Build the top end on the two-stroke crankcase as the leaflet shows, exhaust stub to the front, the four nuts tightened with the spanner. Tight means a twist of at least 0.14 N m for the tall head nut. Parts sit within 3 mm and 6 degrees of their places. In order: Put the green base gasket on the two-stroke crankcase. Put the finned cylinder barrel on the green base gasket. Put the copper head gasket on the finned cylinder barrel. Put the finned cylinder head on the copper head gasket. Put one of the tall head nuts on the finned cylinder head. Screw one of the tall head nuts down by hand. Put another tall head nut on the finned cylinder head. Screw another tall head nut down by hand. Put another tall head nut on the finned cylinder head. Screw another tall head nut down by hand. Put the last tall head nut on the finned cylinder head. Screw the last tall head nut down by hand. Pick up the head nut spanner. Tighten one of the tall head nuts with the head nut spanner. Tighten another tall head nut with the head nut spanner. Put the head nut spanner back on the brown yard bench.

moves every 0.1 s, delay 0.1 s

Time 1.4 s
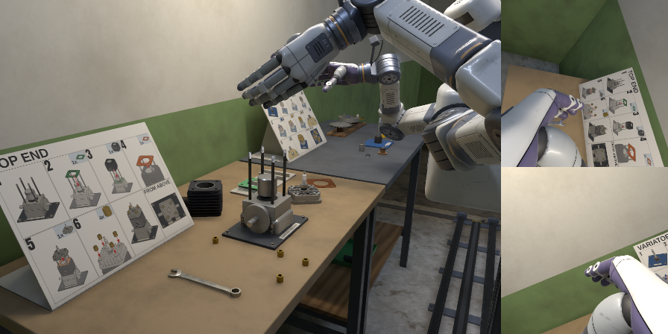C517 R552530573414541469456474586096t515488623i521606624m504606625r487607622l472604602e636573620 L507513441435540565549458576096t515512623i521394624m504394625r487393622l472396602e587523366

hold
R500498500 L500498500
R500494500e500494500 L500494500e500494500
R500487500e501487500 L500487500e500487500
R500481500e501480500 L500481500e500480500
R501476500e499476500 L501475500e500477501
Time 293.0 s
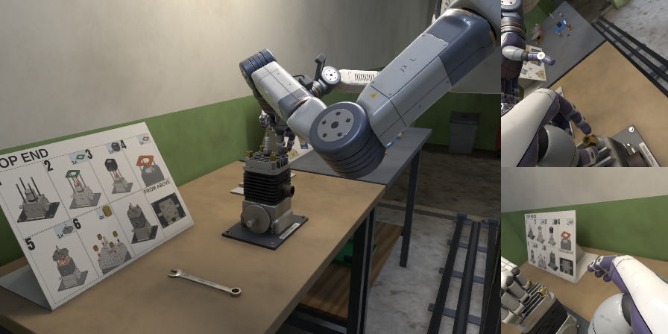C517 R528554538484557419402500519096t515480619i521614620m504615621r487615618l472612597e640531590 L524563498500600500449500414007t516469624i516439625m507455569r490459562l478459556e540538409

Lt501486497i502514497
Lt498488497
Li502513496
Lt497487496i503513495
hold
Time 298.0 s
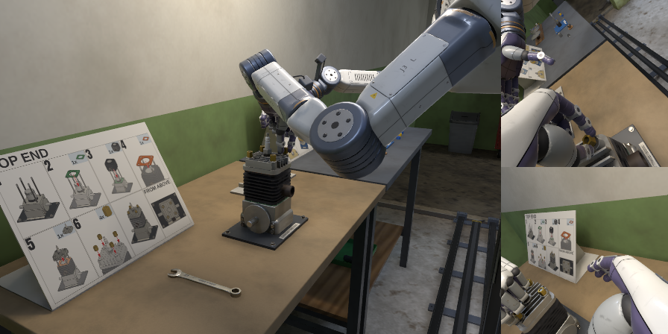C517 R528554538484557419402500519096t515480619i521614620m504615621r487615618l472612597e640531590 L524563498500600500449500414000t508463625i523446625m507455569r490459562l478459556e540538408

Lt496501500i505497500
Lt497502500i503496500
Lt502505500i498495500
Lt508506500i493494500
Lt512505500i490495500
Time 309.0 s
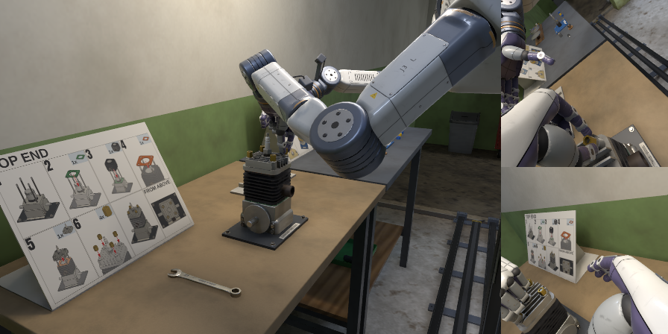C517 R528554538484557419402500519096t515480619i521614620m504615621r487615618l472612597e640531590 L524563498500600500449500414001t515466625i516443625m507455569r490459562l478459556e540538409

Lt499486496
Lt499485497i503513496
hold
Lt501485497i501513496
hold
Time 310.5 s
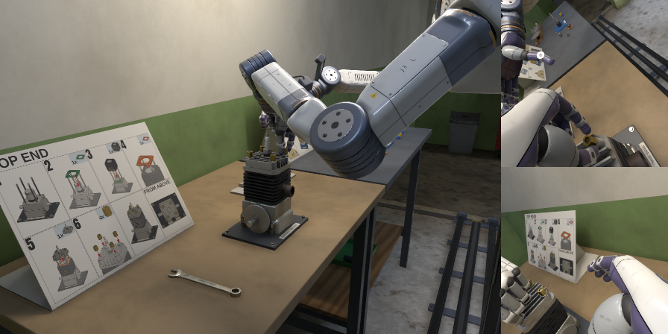C517 R528554538484557419402500519096t515480619i521614620m504615621r487615618l472612597e640531590 L524564498500600500449500414006t516468624i516439624m507455569r490459562l478459556e540538409

Lt498487497i502513497
hold
Lt498488497i503512496
L500501500t499487497
Lt499486497
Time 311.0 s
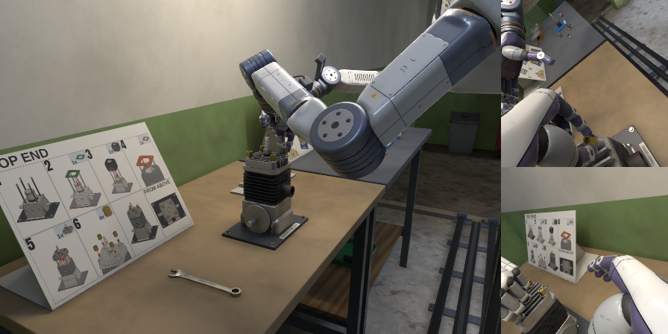C517 R528554538484557419402500519096t515480619i521614620m504615621r487615617l472612597e640531590 L524563498500600500449500414001t513466624i517443625m507455569r490459562l478459556e540538408

Li502512496
Lt501485497i503513496
hold
hold
Lt498497500i502501500
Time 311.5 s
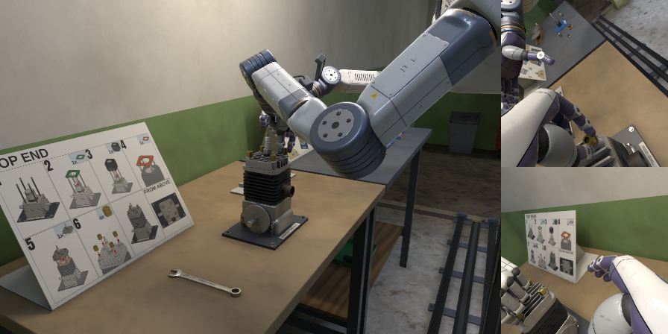C517 R528554538484557419402500519096t515480619i521614620m504615621r487615618l472612597e640531590 L524563498500600500449500414000t508464625i523446625m507455569r490459562l478459556e540538408

Lt496499500i503499500
Lt495501500i504498500
Lt498502499i502497499
Lt503505499i497494500
Lt510506499i492494500
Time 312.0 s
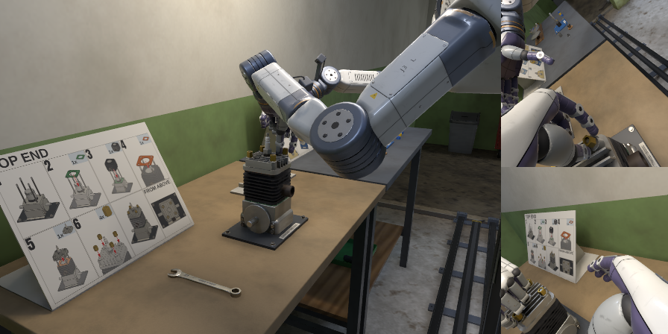C517 R528554538484557419402500519096t515480619i521614620m504615621r487615618l472612597e640531590 L524564498500600500449500414000t504464625i527444625m507455569r490459562l478459556e540538408

Lt512505500i489495500
Lt509501500i492500500
Lt505494499i497506499
Lt502488498i501512498
Lt501486497i502514497
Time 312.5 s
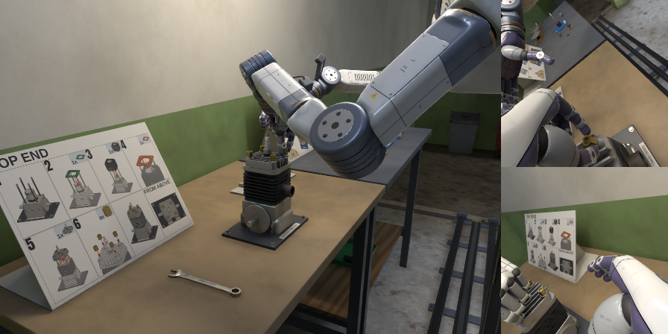C517 R528554538484557419402500519096t515480619i521614620m504615621r487615618l472612597e640531590 L524564498500600500449500414004t516467624i516441625m507455569r490459562l478459556e540538408

Lt498488497i502513496
Lt497488497
Lt498487496i503512495
Lt498486496i503512495
Li503512495
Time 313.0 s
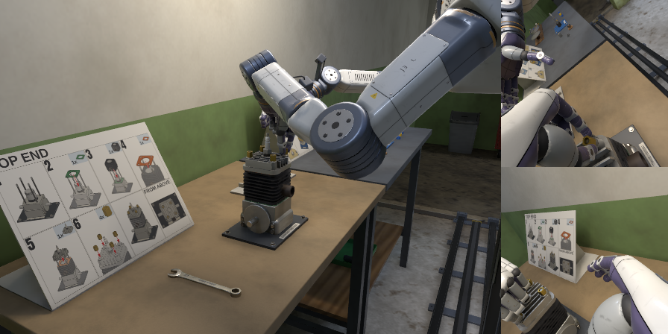C517 R528554538484557419402500519096t515480619i521614620m504615621r487615618l472612597e640531590 L524564498500600500449500414001t513466625i517443625m507455569r490459562l478459556e540538408

Lt500485497i503512496
Lt501485497
Li502513496
Lt503485497
Lt497498500i503501500
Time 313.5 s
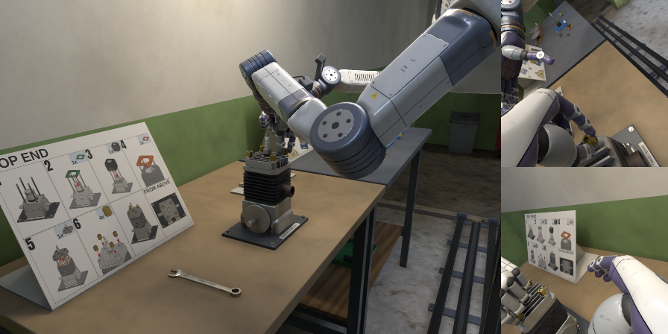C517 R528554538484557419402500519096t515480619i521614620m504615621r487615618l472612597e640531590 L524564498500600500449500414000t509463625i523446625m507455569r490459562l478459556e540538408

Lt495501500i504498500
Lt496502499i503497500
Lt501504499i499495500
Lt507506500i494494500
Lt511506500i489494500
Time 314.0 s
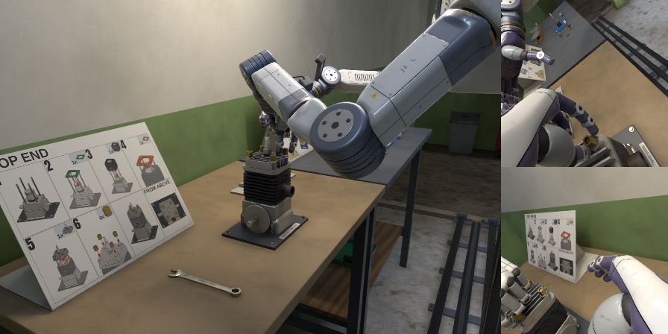C517 R528554538484557419402500519096t515480619i521614620m504615621r487615617l472612597e640531590 L524564498500600500449500414001t505465624i526442625m507455569r490459562l478459556e540538409

Lt510502500i491498500
Lt506497499i495503499
Lt503490498i500510498
Lt502486497i502514497
Lt498487497i502513497
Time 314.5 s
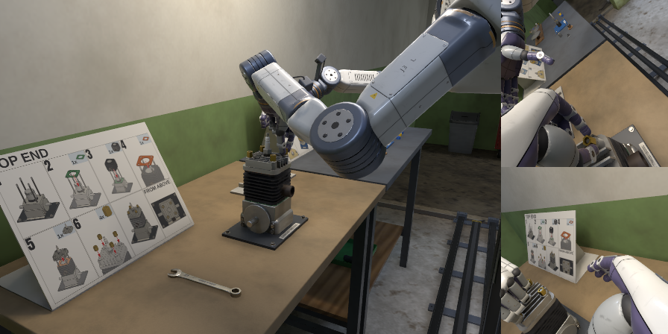C517 R528554538484557419402500519096t515480619i521614620m504615621r487615617l472612597e640531590 L524564498500600500449500414003t516467624i516442625m507455569r490459562l478459556e540538408

Li502512496
hold
Lt499487496i503512495
Lt499486496
Lt500485497i504512496
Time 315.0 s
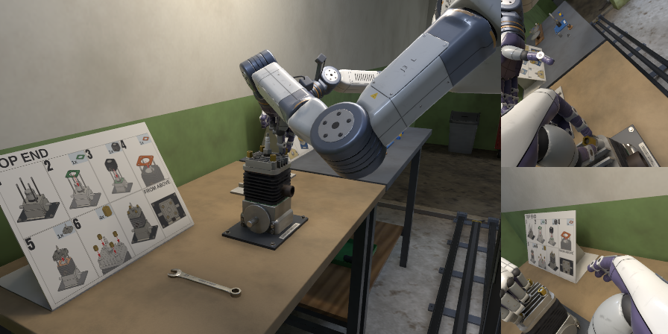C517 R528554538484557419402500519096t515480619i521614620m504615621r487615618l472612597e640531590 L524564498500600500449500414001t513466624i518443625m507455569r490459562l478459556e540538408

hold
Lt501485497i501512496
Li500512496
Lt497497500i502502500
Lt496500500i504499500
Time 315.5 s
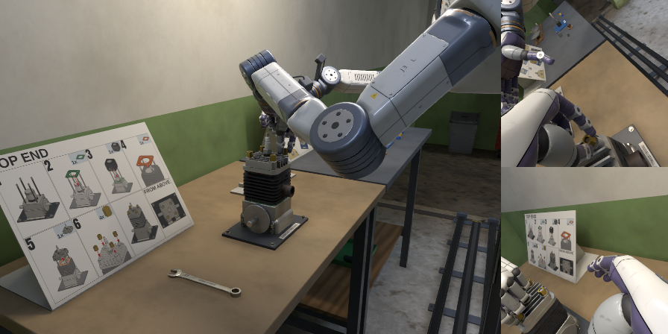C517 R528554538484557419402500519096t515480619i521614620m504615621r487615618l472612597e640531590 L524564498500600500449500414000t507463625i524446625m507455569r490459562l478459556e540538408

Lt496501500i504497500
Lt499503500i501496500
Lt505505500i496494500
Lt510506500i491494500
Lt512505499i490496500
